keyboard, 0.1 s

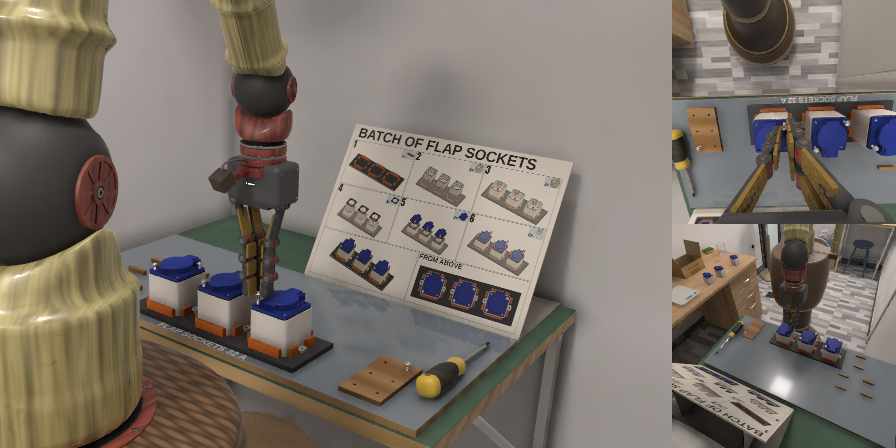R -86 443 1061, 0 100 0, -83 0 56, 8. Camera 559, 1 31 95, 100 -5 0

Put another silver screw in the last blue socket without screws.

> f1 x3
